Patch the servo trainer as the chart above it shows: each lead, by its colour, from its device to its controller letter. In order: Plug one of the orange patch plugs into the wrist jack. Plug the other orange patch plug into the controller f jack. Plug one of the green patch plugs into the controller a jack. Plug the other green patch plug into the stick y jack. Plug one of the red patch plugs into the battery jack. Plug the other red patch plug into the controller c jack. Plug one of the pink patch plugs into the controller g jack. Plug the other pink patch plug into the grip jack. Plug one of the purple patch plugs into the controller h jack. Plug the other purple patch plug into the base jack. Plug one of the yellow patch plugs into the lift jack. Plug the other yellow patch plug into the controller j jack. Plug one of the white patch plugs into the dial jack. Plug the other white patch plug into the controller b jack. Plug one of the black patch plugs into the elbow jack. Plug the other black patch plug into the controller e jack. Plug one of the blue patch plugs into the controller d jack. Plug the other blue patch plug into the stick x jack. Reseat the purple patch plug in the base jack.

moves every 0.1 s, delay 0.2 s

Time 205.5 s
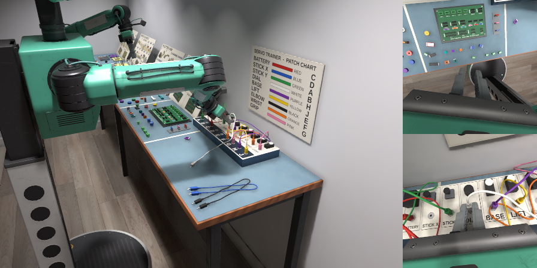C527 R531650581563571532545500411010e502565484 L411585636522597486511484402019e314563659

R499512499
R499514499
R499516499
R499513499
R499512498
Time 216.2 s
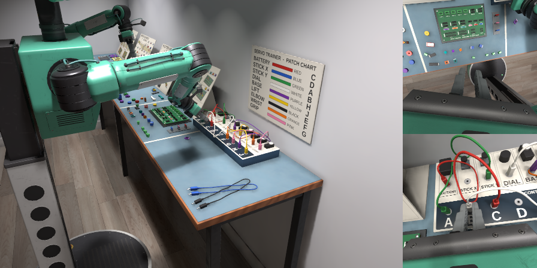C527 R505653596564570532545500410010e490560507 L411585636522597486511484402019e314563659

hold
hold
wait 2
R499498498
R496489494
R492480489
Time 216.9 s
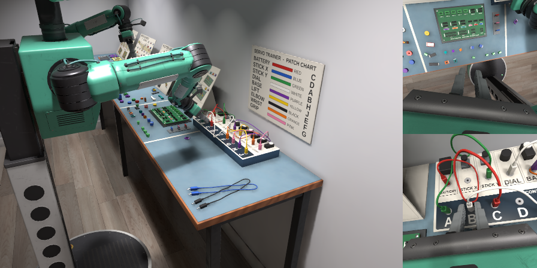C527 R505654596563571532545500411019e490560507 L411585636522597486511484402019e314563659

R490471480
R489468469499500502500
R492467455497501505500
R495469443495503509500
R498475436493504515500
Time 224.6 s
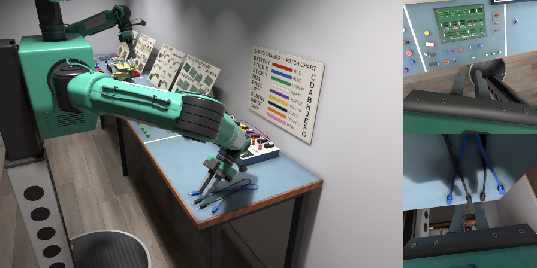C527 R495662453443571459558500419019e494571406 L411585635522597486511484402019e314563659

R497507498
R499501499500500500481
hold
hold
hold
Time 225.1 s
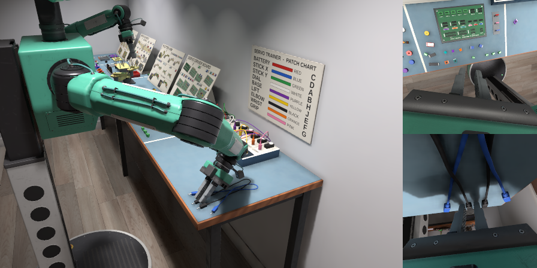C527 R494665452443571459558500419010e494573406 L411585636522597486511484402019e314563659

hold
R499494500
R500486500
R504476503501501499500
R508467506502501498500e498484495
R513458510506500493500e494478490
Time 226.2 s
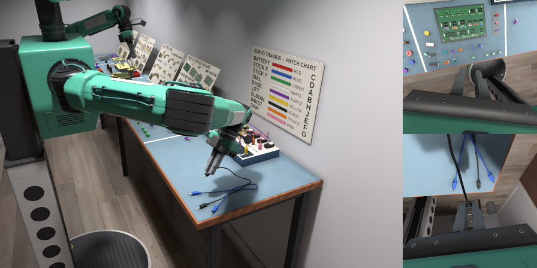C527 R506636460463589474558500419010e487560395 L411585635522597486511484402019e314563659

R538447521516499478500
R538447519516499478500
R535447517516500478500
R531446514517500478500
R526447511517499477500
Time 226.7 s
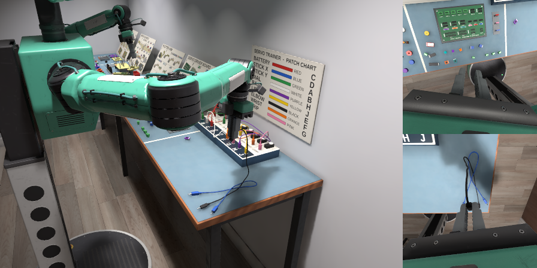C527 R525609471502600501559500419010e481553389 L411585636522597486511484402019e314563659

R521448508517499477500e482499481
R514449506516500478500
R509450504516500478500
R506454502515499480500
R503455501513499483500
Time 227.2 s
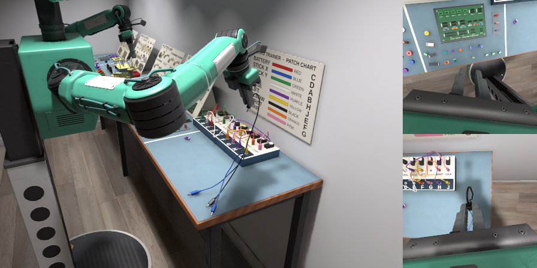C527 R535582475540587529559500419010e472554379 L411585635522597486511484402019e314563659

R501455501508500490500
R499455501504500495500
R496455504
R493456505e507482509
R487460507e507481510
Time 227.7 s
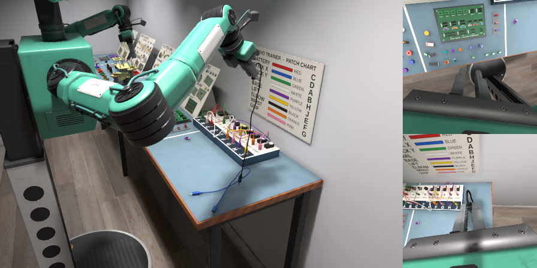C527 R536559476553574540560500420010e469553377 L411585635522597486511484402019e314563659

R482466508e505482509
R477474510
R473481512
R469489515
R465495516
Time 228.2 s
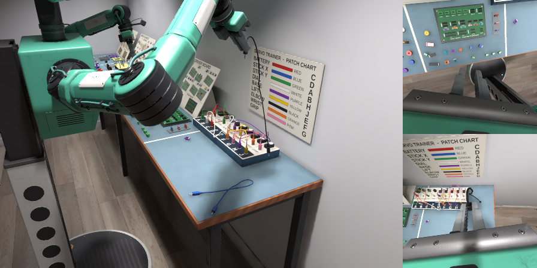C527 R527544481554574540560500420010e472545381 L411585635522597486511484402019e314563659

R462498518
R459499519
R457499520
R456500521e504481512
R455500522e504478514
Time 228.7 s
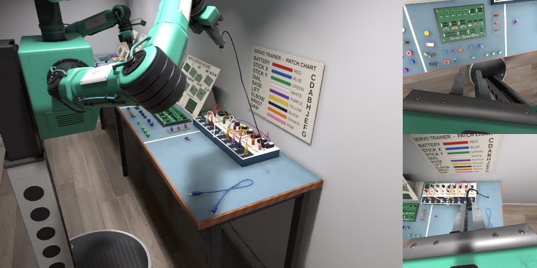C527 R508542491554574540559500420010e474539385 L411585635522597486511484402019e314563659

R454500522e506477517
R456501521e506477519
R459501519e505475520
R461502518e504475521
R464501517e504476522
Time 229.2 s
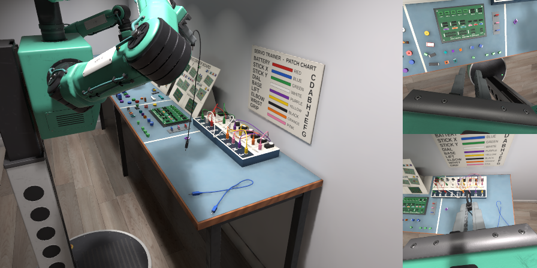C527 R485543502554574540559499420010e476527394 L411585636522597486511484402019e314563659

R470501514e502480520
R477501511500500501500e501483516
R483502507
R488501504
R493500501
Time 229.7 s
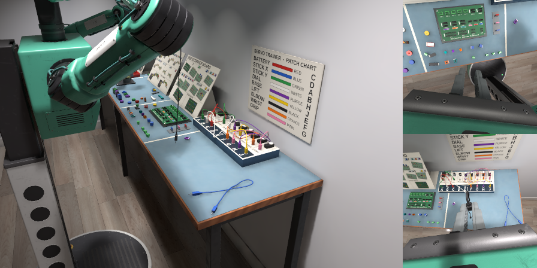C527 R472544510554574539559500419010e477517404 L411585636522597486511484402019e314563659

hold
hold
hold
hold
hold
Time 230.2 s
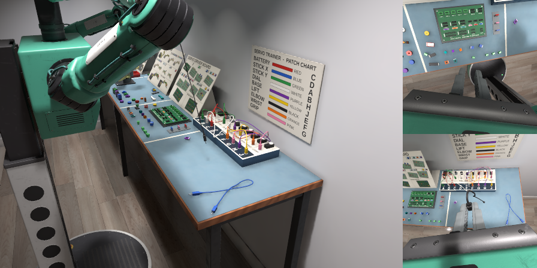C527 R470544510554574540559500420010e477516405 L411585636522597486511484402019e314563659

hold
hold
hold
hold
hold
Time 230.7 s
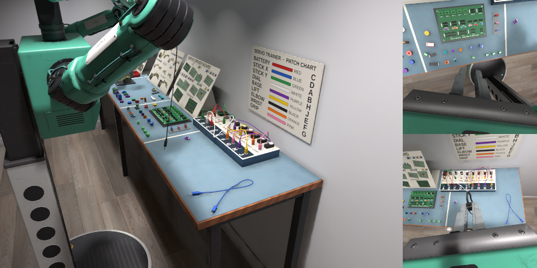C527 R470544510554574540559500420010e477516405 L411585636522597486511484402019e314563659

hold
hold
hold
hold
hold
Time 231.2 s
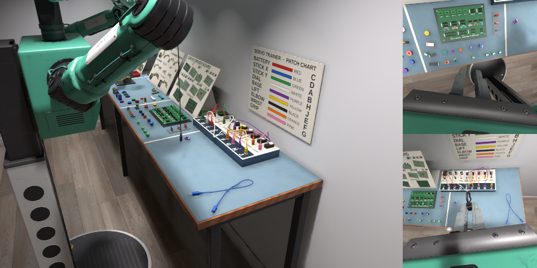C527 R470544510554574540559500420010e477516405 L411585636522597486511484402019e314563659

hold
hold
hold
hold
hold
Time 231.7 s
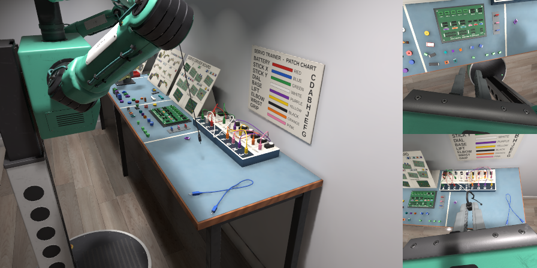C527 R470544510554574540559500420010e477516405 L411585636522597486511484402019e314563659

hold
hold
hold
hold
hold
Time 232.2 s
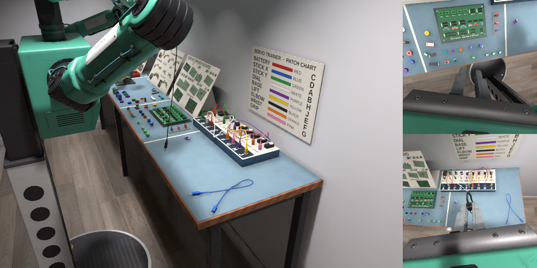C527 R470544510554574540559500420010e477516405 L411585636522597486511484402019e314563659

hold
hold
hold
hold
hold
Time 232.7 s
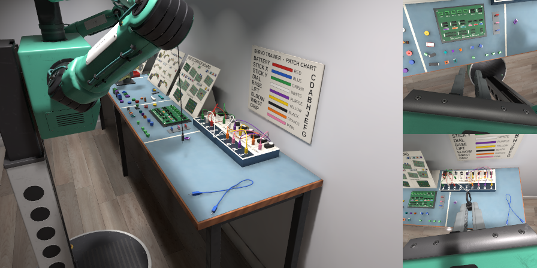C527 R470544510554574540559500420010e477516405 L411585636522597486511484402019e314563659

hold
hold
hold
hold
hold
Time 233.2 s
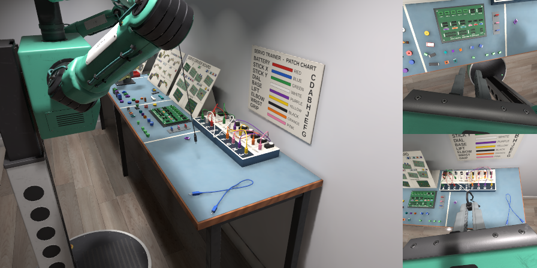C527 R470544510554574540559500420010e477516405 L411585636522597486511484402019e314563659

hold
hold
hold
hold
hold
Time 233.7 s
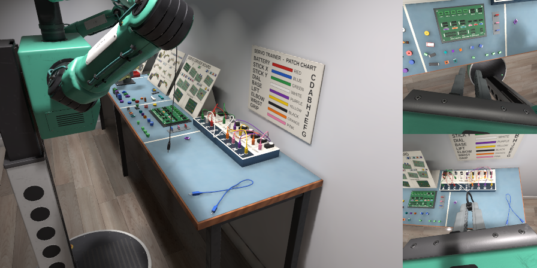C527 R470544510554574540559500420010e477516405 L411585636522597486511484402019e314563659

hold
hold
hold
hold
hold
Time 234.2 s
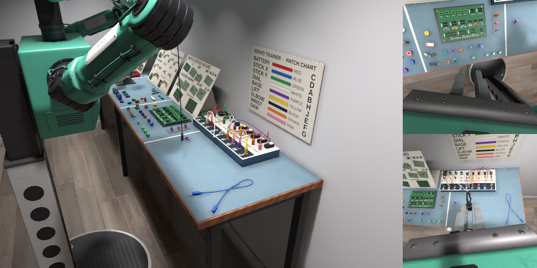C527 R470544510554574540559500420010e477516405 L411585636522597486511484402019e314563659

hold
hold
hold
hold
hold
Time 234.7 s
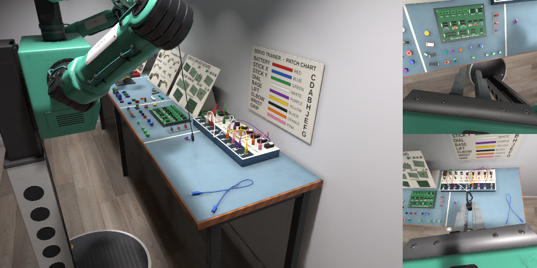C527 R470544510554574540559500420010e477516405 L411585636522597486511484402019e314563659

hold
hold
hold
hold
hold
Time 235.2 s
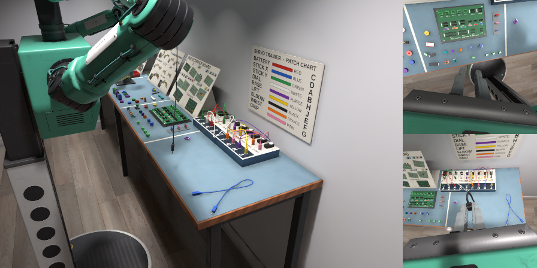C527 R470544510554574540559500420010e477516405 L411585636522597486511484402019e314563659

hold
hold
hold
hold
hold
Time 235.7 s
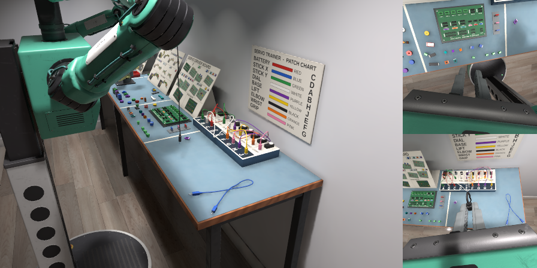C527 R470544510554574540559500420010e477516405 L411585636522597486511484402019e314563659

hold
hold
hold
hold
hold
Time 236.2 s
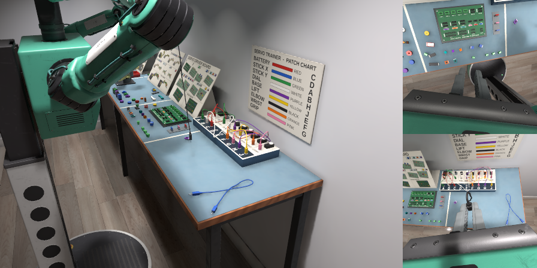C527 R470544510554574540559500420010e477516405 L411585636522597486511484402019e314563659

hold
hold
hold
hold
hold
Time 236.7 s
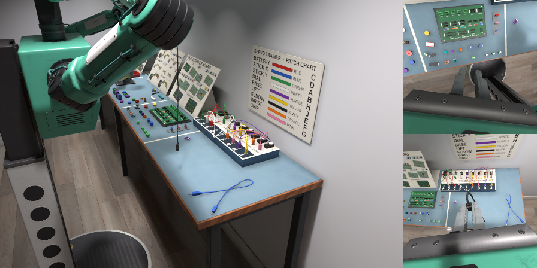C527 R470544510554574540559500420010e477516405 L411585636522597486511484402019e314563659

hold
hold
hold
hold
hold
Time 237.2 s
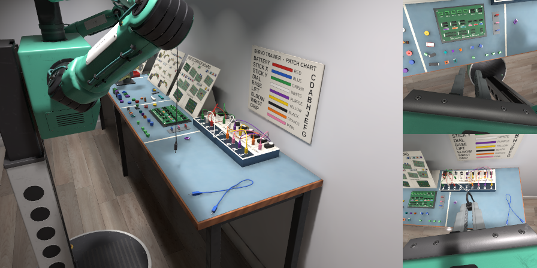C527 R470544510554574540559500420010e477516405 L411585636522597486511484402019e314563659

hold
hold
hold
hold
hold
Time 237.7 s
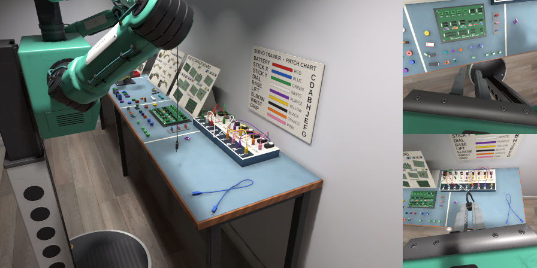C527 R470544510554574540559500420010e477516405 L411585636522597486511484402019e314563659

hold
hold
hold
hold
hold
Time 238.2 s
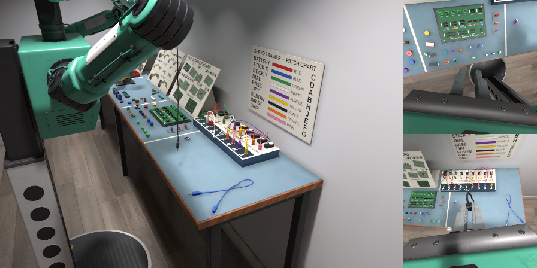C527 R470544510554574540559500420010e477516405 L411585636522597486511484402019e314563659

hold
hold
hold
hold
hold
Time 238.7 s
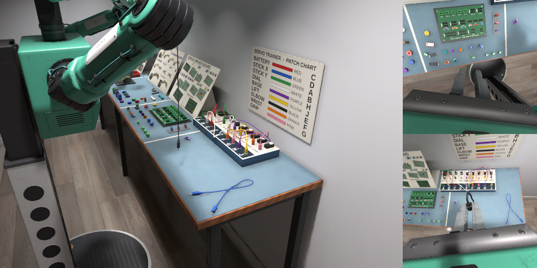C527 R470544510554574540559500420010e477516405 L411585636522597486511484402019e314563659

hold
hold
hold
hold
hold
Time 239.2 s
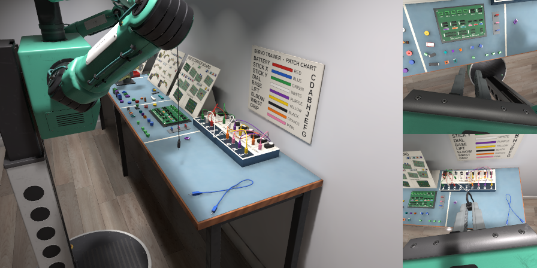C527 R470544510554574540559500420010e477516405 L411585636522597486511484402019e314563659

hold
hold
hold
hold
hold
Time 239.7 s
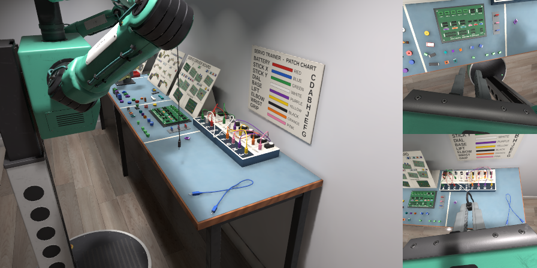C527 R470544510554574540559500420010e477516405 L411585636522597486511484402019e314563659

hold
hold
hold
hold
hold
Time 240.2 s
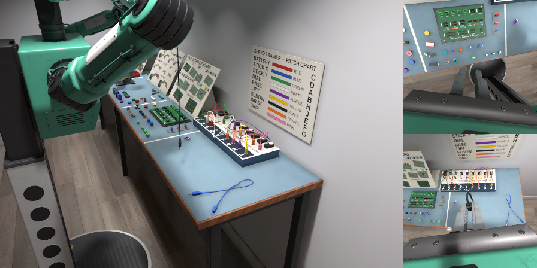C527 R470544510554574540559500420010e477516405 L411585636522597486511484402019e314563659

hold
hold
hold
hold
hold
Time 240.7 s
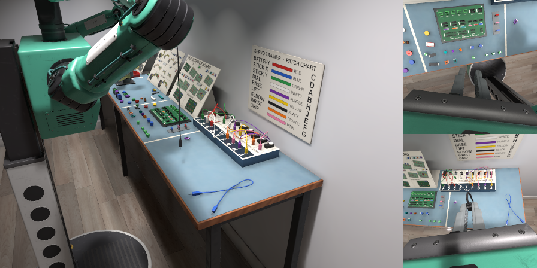C527 R470544510554574540559500420010e477516405 L411585636522597486511484402019e314563659

hold
hold
hold
hold
hold
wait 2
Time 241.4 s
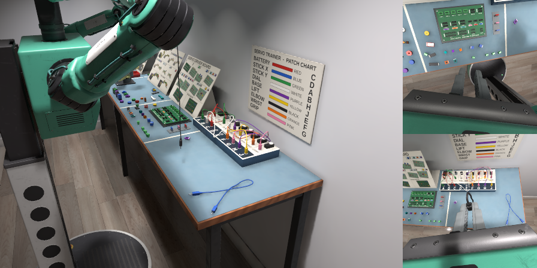C527 R470544510554574540559500420010e477516405 L411585636522597486511484402019e314563659

R497504499
R495509499
R494516500
R495521501
R498527503500499500500
R502531504500498500500e509508505
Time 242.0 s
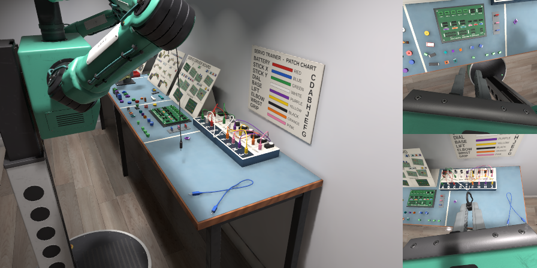C527 R468550511554574539559500419010e478516406 L411585636522597486511484402019e314563659

R511531507501498500500e511513504
R520529510501497500500e513519503
R530528513501496500500e514524502
R538527516501496499500
R545527518501496499500
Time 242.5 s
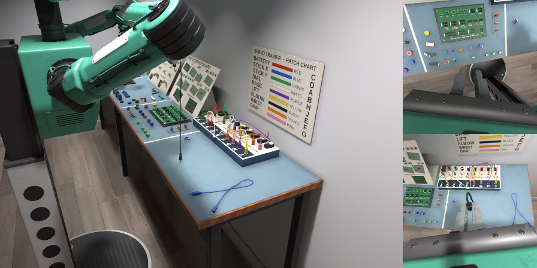C527 R476566516552574542563500422010e484524408 L411585636522597486511484402019e314563659

R550528520501496499500
R552529522501496498500e514525507
R553530522501496498500e512520510
R553531522501496499500
R553533522501496499500
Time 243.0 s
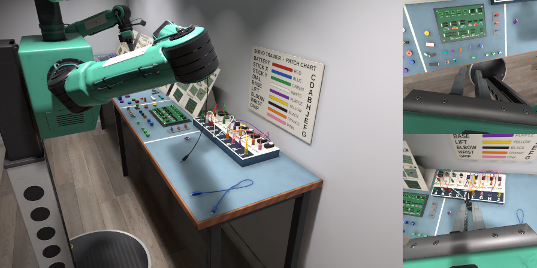C527 R502581527550573546568500427010e492537411 L411585636522597486511484402019e314563659

R553534522501496499500
R552535522502496498500e513520521
R550537521502497499500e512517521
R547539520501497499500
R541542518501496499500
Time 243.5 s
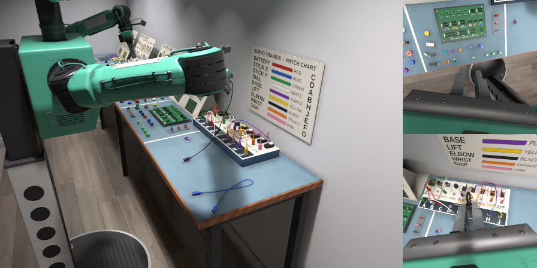C527 R529600539547572551573500432010e498547420 L411585636522597486511484402019e314563659

R536546515501496498500
R528550511501496499500
R520551508501497499500
R512551504501498499500
R506549502501498499500e504527511
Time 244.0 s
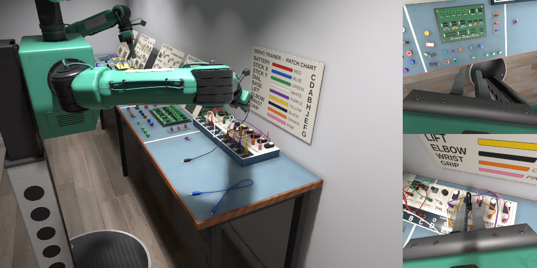C527 R546625547544572554578500437010e503560430 L411585636522597486511484402019e314563659

R502541500e502522509
R500532499
R499523499
R499515499
R499507499
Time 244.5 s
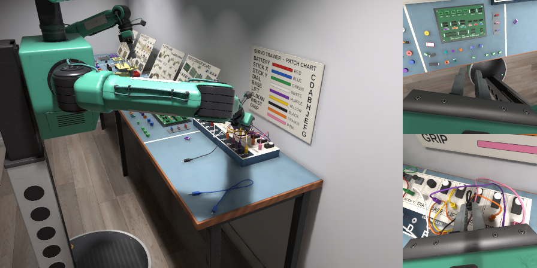C527 R548645547544571555579500438010e504572434 L411585636522597486511484402019e314563659

hold
hold
hold
hold
hold
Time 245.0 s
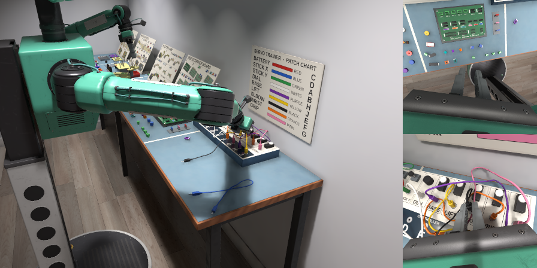C527 R548647548544571555579500438010e504573434 L411585636522597486511484402019e314563659

R500500499
R500503499
R499506498
R499507498
R499506499
R499506499
